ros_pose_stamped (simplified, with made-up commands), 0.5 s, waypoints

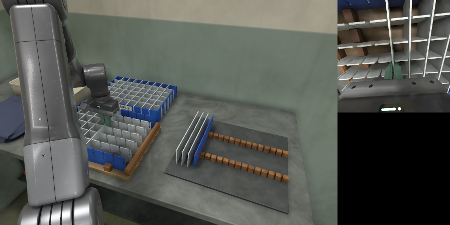R 521 246 72, 3 1 -100, 0 100 1, 3. Base. Camera -76 -238 630, 78 29 -56, 35 -94 0
pose: {position: {x: 0.5209, y: 0.2459, z: 0.0721}, orientation: {x: -0.001, y: 1.000, z: 0.003, w: 0.015}}
gripper: {position: 0.0029}
base: {forward: 0.0000, left: 0.0000, turn_left: 0.000}

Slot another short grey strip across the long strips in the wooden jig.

pose: {position: {x: 0.5215, y: 0.2460, z: 0.0685}, orientation: {x: -0.001, y: 1.000, z: 0.003, w: 0.011}}
gripper: {position: 0.0003}
base: {forward: -0.0001, left: 0.0000, turn_left: 0.000}
